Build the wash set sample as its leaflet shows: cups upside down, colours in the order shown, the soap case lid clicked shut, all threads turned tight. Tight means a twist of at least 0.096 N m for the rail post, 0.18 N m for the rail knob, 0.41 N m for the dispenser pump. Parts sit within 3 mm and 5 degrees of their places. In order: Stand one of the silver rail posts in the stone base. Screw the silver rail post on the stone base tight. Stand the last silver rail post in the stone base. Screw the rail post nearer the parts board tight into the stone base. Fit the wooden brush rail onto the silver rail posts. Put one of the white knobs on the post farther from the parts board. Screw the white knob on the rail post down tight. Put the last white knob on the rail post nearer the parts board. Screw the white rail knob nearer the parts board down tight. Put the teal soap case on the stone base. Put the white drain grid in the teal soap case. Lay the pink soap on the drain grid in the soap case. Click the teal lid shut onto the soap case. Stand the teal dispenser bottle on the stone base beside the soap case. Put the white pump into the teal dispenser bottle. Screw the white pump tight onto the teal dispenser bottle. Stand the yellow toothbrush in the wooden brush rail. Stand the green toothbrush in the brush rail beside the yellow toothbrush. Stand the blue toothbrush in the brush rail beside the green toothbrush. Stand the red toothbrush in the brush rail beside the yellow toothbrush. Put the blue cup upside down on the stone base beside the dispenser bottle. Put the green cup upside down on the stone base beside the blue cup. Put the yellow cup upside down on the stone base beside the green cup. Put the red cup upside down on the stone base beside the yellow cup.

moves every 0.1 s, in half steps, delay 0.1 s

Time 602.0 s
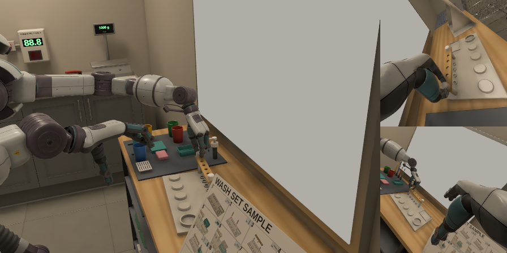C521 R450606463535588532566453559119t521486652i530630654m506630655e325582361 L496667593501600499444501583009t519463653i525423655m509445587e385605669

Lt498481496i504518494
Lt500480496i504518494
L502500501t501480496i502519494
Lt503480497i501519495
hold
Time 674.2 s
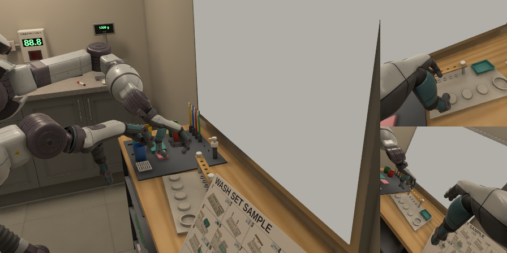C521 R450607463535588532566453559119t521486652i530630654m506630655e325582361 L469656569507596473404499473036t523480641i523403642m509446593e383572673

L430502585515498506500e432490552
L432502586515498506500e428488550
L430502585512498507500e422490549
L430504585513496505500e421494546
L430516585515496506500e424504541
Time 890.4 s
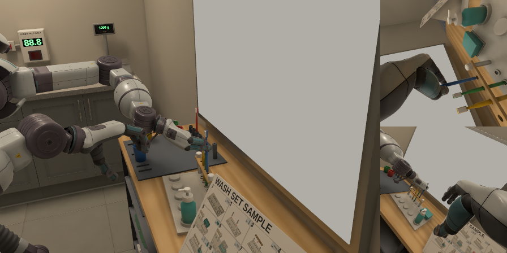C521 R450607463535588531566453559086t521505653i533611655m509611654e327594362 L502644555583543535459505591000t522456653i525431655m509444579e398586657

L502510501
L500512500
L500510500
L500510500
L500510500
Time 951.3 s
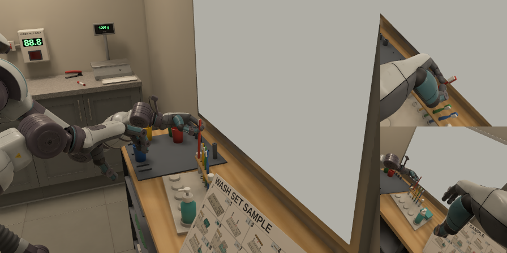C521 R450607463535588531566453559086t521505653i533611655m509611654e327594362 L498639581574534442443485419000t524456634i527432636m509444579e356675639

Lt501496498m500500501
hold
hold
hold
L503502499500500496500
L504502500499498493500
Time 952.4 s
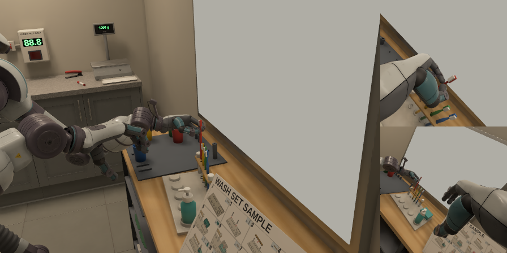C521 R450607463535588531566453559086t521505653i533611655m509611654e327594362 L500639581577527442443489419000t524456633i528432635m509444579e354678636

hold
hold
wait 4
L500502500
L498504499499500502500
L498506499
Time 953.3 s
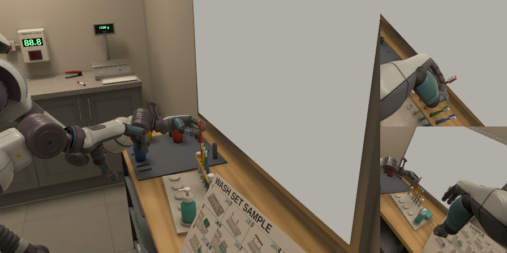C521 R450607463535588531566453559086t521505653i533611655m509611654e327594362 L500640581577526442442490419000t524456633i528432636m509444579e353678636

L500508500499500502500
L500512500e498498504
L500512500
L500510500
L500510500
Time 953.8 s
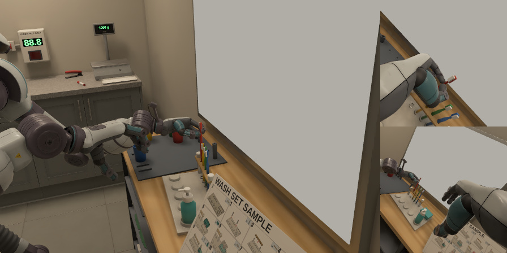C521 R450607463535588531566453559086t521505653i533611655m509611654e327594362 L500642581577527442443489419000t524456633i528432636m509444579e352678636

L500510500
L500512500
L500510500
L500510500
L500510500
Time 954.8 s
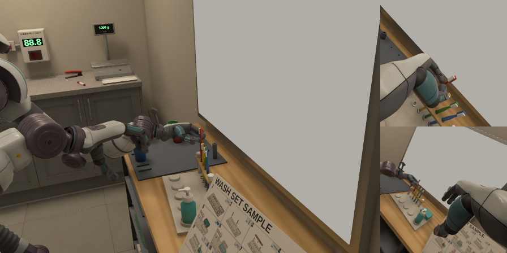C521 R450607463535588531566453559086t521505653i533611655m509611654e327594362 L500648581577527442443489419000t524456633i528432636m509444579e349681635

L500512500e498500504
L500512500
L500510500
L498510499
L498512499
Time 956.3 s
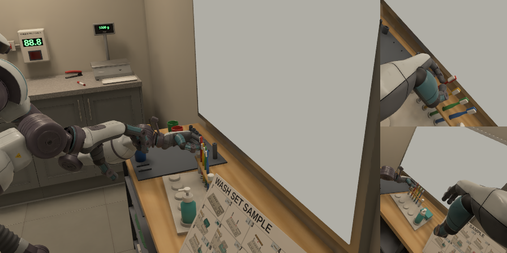C521 R450607463535588531566453559086t521505653i533611655m509611654e327594362 L499657581577526442443489419000t524456633i528432636m509444579e346683633

L500510500
L500510500
L500512500
L500510500
L500510500
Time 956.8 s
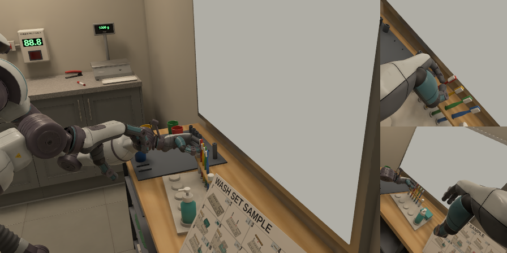C521 R450607463535588531566453559086t521505653i533611655m509611654e327594362 L499660581577527442443489419000t524456633i528432636m509444579e345684633

L500508500
L500506500
Li500505497
L500500500t501494498i501506496
Lm500500499
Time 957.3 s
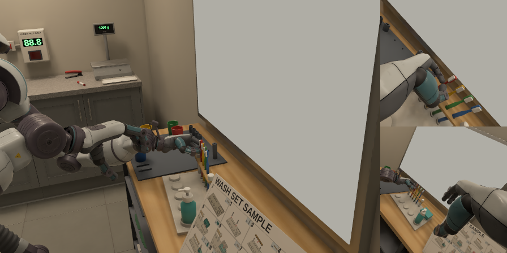C521 R450607463535588531566453559086t521505653i533611655m509611654e327594362 L499661581577526442442489419000t525456633i527432635m509444579e344684632

hold
hold
hold
hold
L499500502502496501500t500497499i500504498
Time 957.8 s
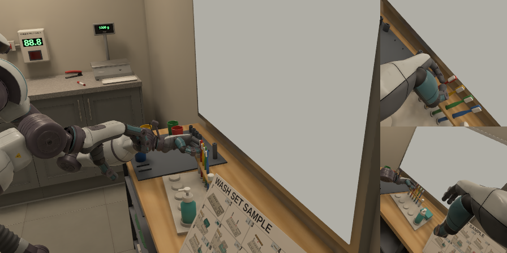C521 R450607463535588531566453559086t521505653i533611655m509611654e327594362 L499661581577526442443489419000t525455634i528432635m509444579e344684632

L499500502502490501500
L499502497500484500500m500500501
L497502496500478500500t500496498i501504497
L498502495500474500500t500495498i501505497
L498502495500472500500i501506496e507520427
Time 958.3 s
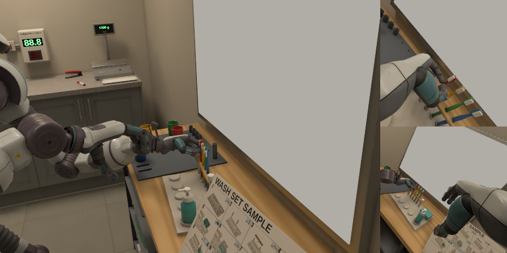C521 R450607463535588531566453559086t521505653i533611655m509611654e327594362 L499661581584527453454489412000t525456634i527432635m509444579e344688624

L498502495500472500500t500494497m500500499e514510448
L499502497500474500500t501493497i502507496e520500472
L499502497500480500500t501492496i502508495e520494488
L499502497500486500500e515494497
Lt500494497i500507495
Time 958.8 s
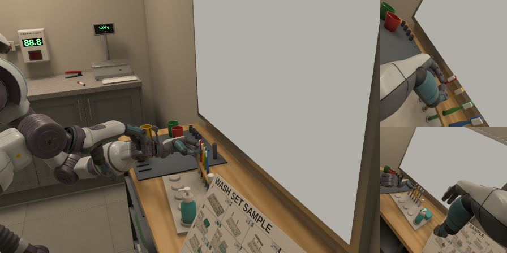C521 R450607463535588531566453559086t521505653i533611655m509611654e327594362 L499661581592526472474489404000t525455633i528432635m509444578e347690613

Lt500495498i500506496
Lt500493498i501507496
L500502500t501492497i502508495
Lt501494497i501506496
Lt500498499i500502499
Lt500501500i499500500
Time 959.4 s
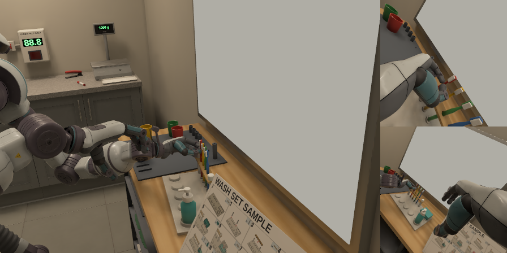C521 R450607463535588531566453559086t521505653i533611655m509611654e327594362 L499661581593526473475489404000t525455634i528432635m509444578e348689613

Li500499500
Lt500502500i500499500
Li500498500
Lt500503500i500496500m500500501
Lt500505500i499493500m500501506
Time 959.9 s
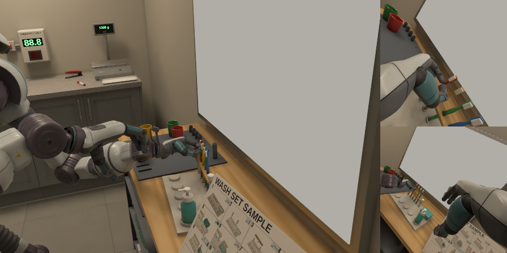C521 R450607463535588531566453559086t521505653i533611655m509611654e327594362 L499661581593527473475489404000t524457634i527431635m509444578e348689613

Lt500503500m500500507
Lm500500507
Lm500500507
Lm500501506
Lm500501506
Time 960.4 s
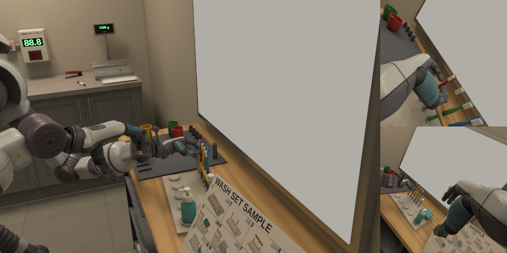C521 R450607463535588531566453559086t521505653i533611655m509611654e327594362 L499661581593527473475489404006t524461634i526424635m509445587e348689613

L502500501500504500500m500500504
L502498501500508500500m500500504
L503498504500516500500
L503498504500522500500m500500501e493486555
L503498504500528500500m500500499
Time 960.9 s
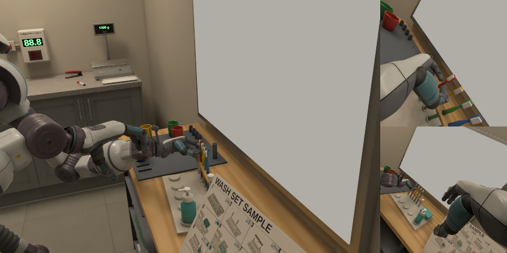C521 R450607463535588531566453559086t521505653i533611655m509611654e327594362 L500661581591527468469489405006t524461634i526423635m509446595e348689617

L504500502500530500500m500500498
L504498502500530500500e495470577
L504496502500530500500
L503496504500530500500
L501500503499528502500
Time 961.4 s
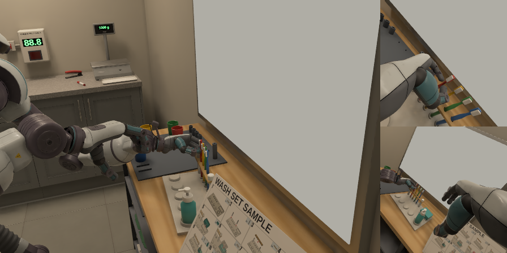C521 R450607463535588531566453559086t521505653i533611655m509611654e327594362 L500660581579527446446489416006t524461634i526423635m509446593e347682635

L501498503497520501500
L502500501500514500500
L500500500500508500500
hold
hold
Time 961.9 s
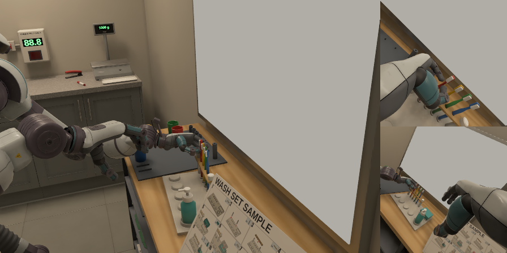C521 R450607463535588531566453559086t521505653i533611655m509611654e327594362 L500660580570527433434489426006t524461634i526423635m509446593e347675646

hold
hold
Lt500496500i501504500
Lt500495500i501505500
Lt500495500i501505500
Lt500496500i500505500
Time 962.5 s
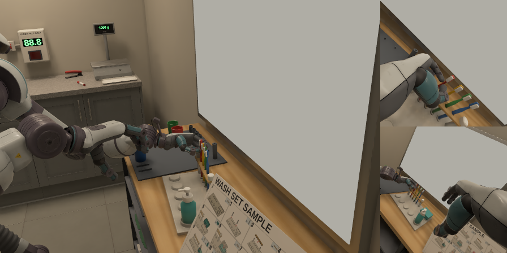C521 R450607463535588531566453559086t521505653i533611655m509611654e327594362 L500660580569527433433488426000t524457634i527427636m509446593e347675646

Lt500497500i500505500
Lt500496500i501505500
Lt500500499i500501499m500500499
Lt500498497i500502497m500500497
L500500500500498500500t500497497i500503497m500501496
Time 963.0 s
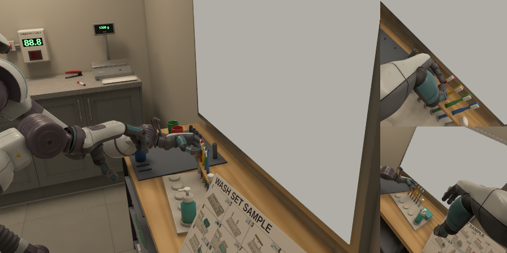C521 R450607463535588531566453559086t521505653i533611655m509611654e327594362 L500660580569527433433488426000t524455634i527431636m509446592e347675646

L500500500500494500500t501495498i501504498m500500496e499506488
L499500497500486500500m500500496e500518470
L499498497500480500500m500500496
L500500496500474500500t500497499m500500496
L500500496500470500500m500500496
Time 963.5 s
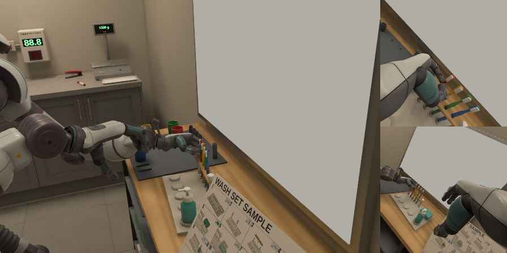C521 R450607463535588531566453559086t521505653i533611655m509611654e327594362 L500660581576527441442488419000t524454633i528432635m509446586e347679640

L497500496500468500500
L499500497500468500500m500500496
L499500497500470500500e510522426
L499498497500470500500
L499500497500474500500m500498498e514510448
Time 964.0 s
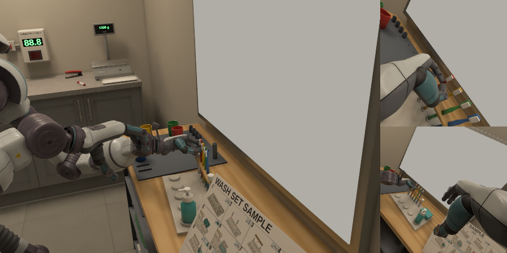C521 R450607463535588531566453559086t521505653i533611655m509611654e327594362 L500659581589527464466488407000t524454633i528432635m509446580e348687620

L499502497500482500500e515500476
L501500498500490500500
hold
hold
hold
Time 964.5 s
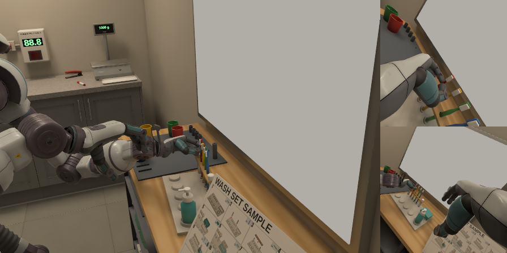C521 R450607463535588531566453559086t521505653i533611655m509611654e327594362 L500659581593527474477488403000t524454633i528432635m509444579e350688613

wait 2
L500500500500498500500
L498502499e503500499
L499502497500496500500e505496507
L499502497e509492514
hold
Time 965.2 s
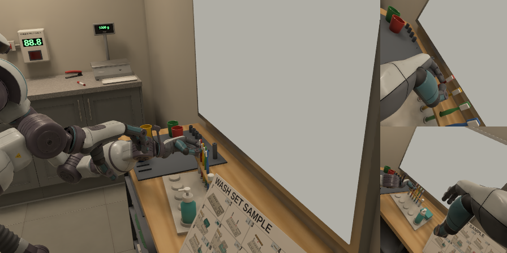C521 R450607463535588531566453559086t521505653i533611655m509611654e327594362 L500660581593527476479488403000t524454633i528432635m509444579e351688613

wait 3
Lt500498499i500502499
Lt501500500i500501500
Lt500501500i500499500
Lt500501500
Lt500501500i500499500
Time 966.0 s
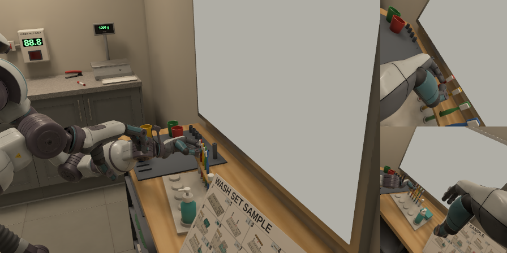C521 R450607463535588531566453559086t521505653i533611655m509611654e327594362 L500660581593527477479488403000t524455633i527431635m509444579e352687615

Lt500501500i500498500
Lt500505500i499494500m500500501
Lt500506500i499493500m500501506
Lt500504500m500502509
Lt500501500m500502509
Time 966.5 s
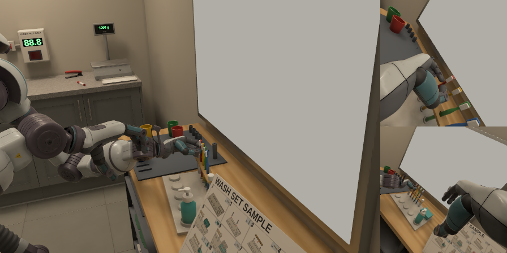C521 R450607463535588531566453559086t521505653i533611655m509611654e327594362 L500660581593527477479488403005t524460633i527425635m509445581e352687615

Lm500500507
Lm500499505
L495498502
L486496504
L476492507m500500501
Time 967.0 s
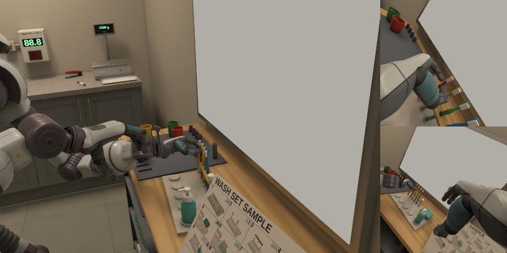C521 R450607463535588531566453559086t521505653i533611655m509611654e327594362 L500660581593527477479488403006t524461633i526423635m509445592e351687615

L466486509e479504518
L458484514503502499500
L456488519508506502500
L459494526512512504500
L468498530515518506500e467482582
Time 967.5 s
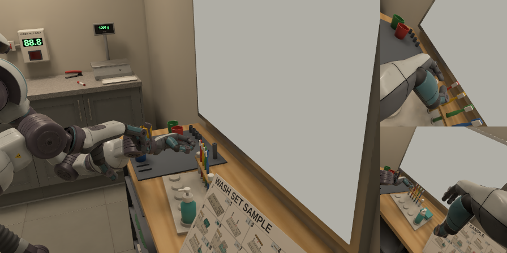C521 R450607463535588531566453559086t521505653i533611655m509611654e327594362 L490657584593528475477491403006t524461633i526423635m509445593e345688621

L470504534519524508500
L471506537522526510500
L467506537522528510500
L467506537522528510500e462444609
L467504537524528510500e464434610
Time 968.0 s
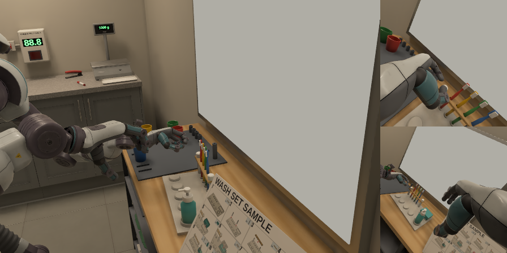C521 R450607463535588531566453559086t521505653i533611655m509611654e327594362 L481658592584540463458505410006t524461633i526423635m509445593e335681645

L469504538524528510500e465428604
L469506538522528510500e464424597
L470506536522528510500e466420593
L468504535522528510500e469414588
L470504536522528510500
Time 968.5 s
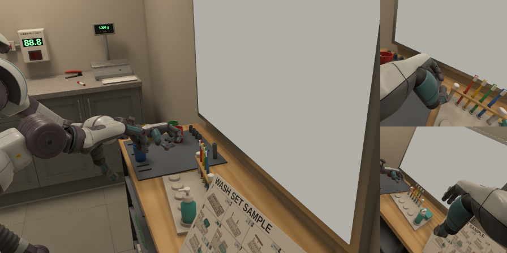C521 R450607463535588531566453559086t521505653i533611655m509611654e327594362 L471661601569556454436519426006t524461633i526423635m509445593e326662671

L470504534522526510500
L473504529520524509500
L481500524515520506500
L486502518511514506500
L493500510505508503500
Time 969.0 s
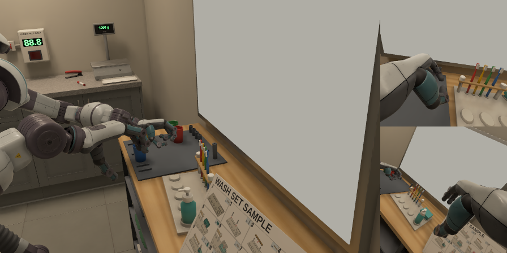C521 R450607463535588531566453559086t521505653i533611655m509611654e327594362 L463663609555569453420526446006t524461633i526423635m509445593e319642687

L496500503
hold
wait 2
Lt500501501i500498502m500500501
Lt500508509i499488512m499499514
Lt501524519i500468520m498488538
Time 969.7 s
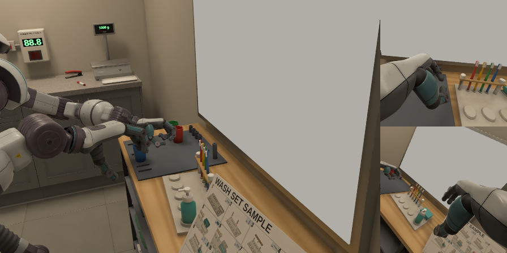C521 R450607463535588531566453559086t521505653i533611655m509611654e327594362 L462663611552571453418527449007t524461634i526422636m509445593e318639689

Lt502543518i506457515m499454556
Lt500539509i506463504m501427544
Lt497528499i507481498m502446520
Lt496513497m502468502
Lm501489499
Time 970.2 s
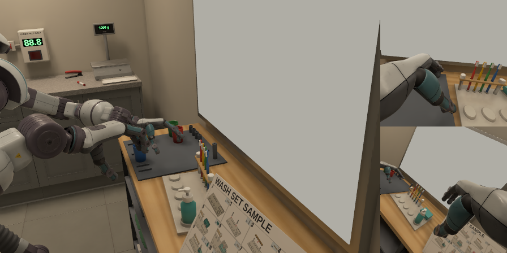C521 R450607463535588531566453559086t521505653i533611655m509611654e327594362 L462663610552571453418526449111t524508653i532372654m508381655e318639689

hold
hold
Lm500499500
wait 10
L494500506505506503500t500491502i500505501m500503500
L487498511511512506500t500487502i500508501m500507500
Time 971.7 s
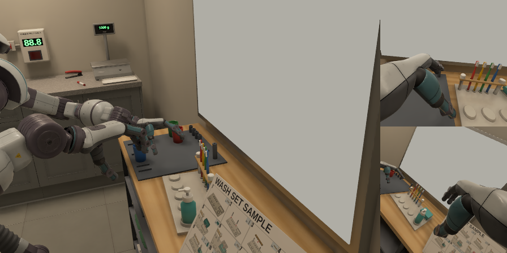C521 R450607463535588531566453559086t521505653i533611655m509611654e327594362 L462663610552571453418526449119t521514651i534371654m509370654e318639689

L480496521515516506500t500486501i500510500m500510500
L473494524517522507500t500488500i500510500m500511500
L469494529520526509500t500490500i500510500m500511500
L465494531522526510500t500495500i500510500m500510500
L465494531524528510500t500496500i500504500m500505500
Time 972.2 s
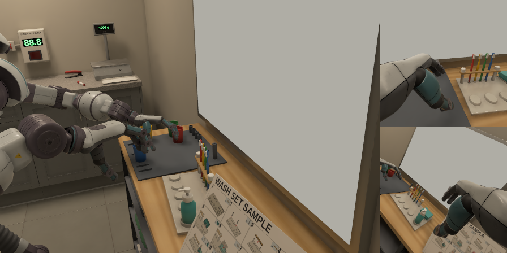C521 R450607463535588531566453559086t521505653i533611655m509611654e327594362 L455663616540580456409528468090t521495653i534386655m509384654e315624697

L465494531524530510500i500503500m500505500
L465494531524528510500t500497500i500499500m500501500
L463496530523528512500t500493500i500502500m500502500
L464496529523528512500t499500500m500502500
L466496530524528510500t500498500m500503500
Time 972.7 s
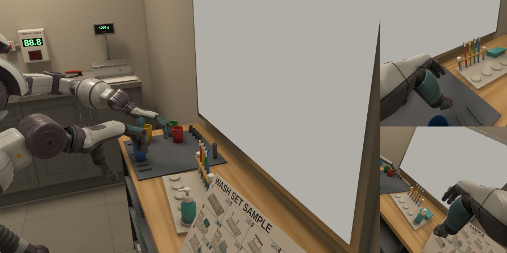C521 R450607463535588531566453559086t521505653i533611655m509611654e327594362 L445662625523592468403523498078t522490653i534391655m509391654e310606702

L464496529524528510500t500503500m500501500
L464496529523528512500
L463496530523528512500
L464498529523528512500
L468498526521526511500
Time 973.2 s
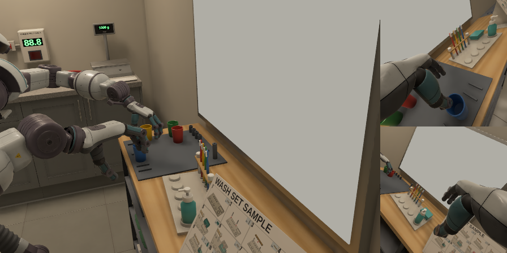C521 R450607463535588531566453559086t521505653i533611655m509611654e327594362 L435661634508599485405512527077t521490653i534393655m509393654e306598704

L473498522519522508500
L480498516515516506500
L485500510511510506500
L494500506
L499500502
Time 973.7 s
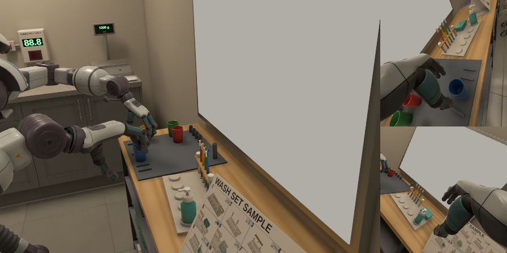C521 R450607463535588531566453559086t521505653i533611655m509611654e327594362 L428661639500600500411500545078t521491653i534393655m509393654e305596704

hold
hold
hold
L495514488
L489528474
L487546468
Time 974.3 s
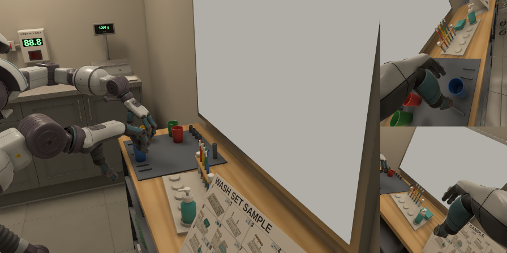C521 R450607463535588531566453559086t521505653i533611655m509611654e327594362 L427662639500600500411500545078t521491653i534393655m509393654e305596704

L490554472
L493550483
L498536495
L500520500e502498501
hold
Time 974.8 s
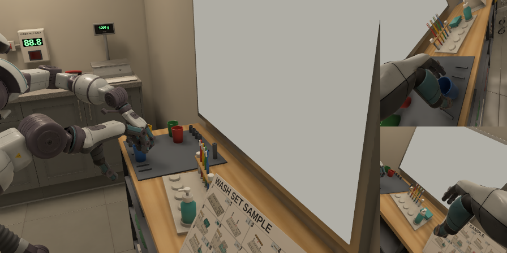C521 R450607463535588531566453559086t521505653i533611655m509611654e327594362 L425674633500600500411499545078t521491653i534393655m509393654e307600704

hold
hold
Rt500501500i500498500m500498500 Lt500498500i500501500m500502500
Ri500499500m501500500 Lt500495500i500504500m500505500
Rt500505500i500498500m500498500
Rt500501500 Lt500496500i500504500m500505500
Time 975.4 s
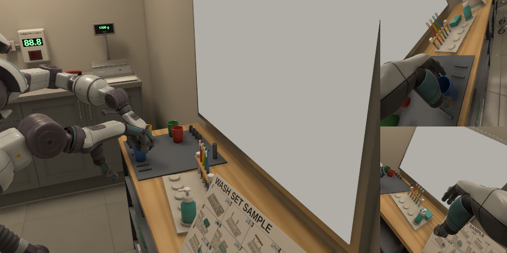C521 R450607463535588531566453559084t522506653i533609655m509610654e327594362 L425675633500600500411500545072t521488653i534395655m509396654e307600704

Rm500499500 Lt500496500i500504500m500505500
Rt500505500i500496500m500497500 Lt500496500i500505500m500505500
Rt500501500i500499500m500499500 Lt500496500i500505500m500505500
Rt500503500i500498500m500498500 Lt500496500i500505500m500505500
Rt500499500i500501500m500500501 Lt500496500i500505500m500505500
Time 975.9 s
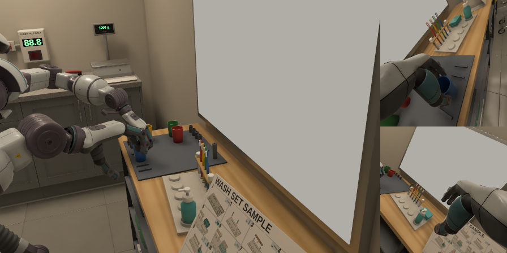C521 R450607463535588531566453559077t522510653i533606655m509607654e327594362 L425675633500600500411500545059t521482653i534402655m509403654e307600704

Lt500496500i500505500m500505500
Lt500501500i500506500m500499500
Lt500497500i500501500m500501500
Rm500500499 Lt500491499i500503499m500503499
Lt501485498i499505499m500507498
R502502501 L500498500t501485498i499506499
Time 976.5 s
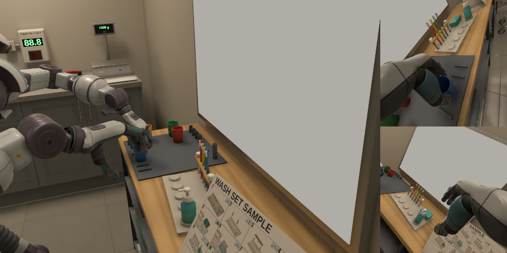C521 R450607463535588531566453559078t522509653i533607655m509607655e327594362 L425675633500600500411500545054t521480653i534406655m509406654e307600704

R507508504506502497500 L500490500t501485498i499508499m500508498
R516516508514502494500 L500478500
R525526513522504493500 L502462496499498502500
R533532520528506490500 L506452492496498503500
R537534529532504490500 L514462487495500504500
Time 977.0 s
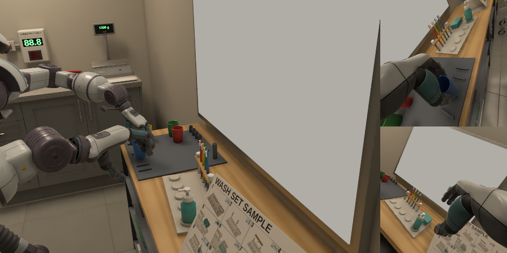C521 R454610466539582541565444551078t522509653i533607655m509607654e327595362 L425669633499600500410499544052t521480653i534407655m509407654e307599704

R537532533534502491500 L520478484494500508500
R529522527526502494500 L519490485494498508500
R518510517515502497500 L513494489495498504500
R510504512510500498500 L507496490496500503500
R507502513510500498500 L506496492496500503500
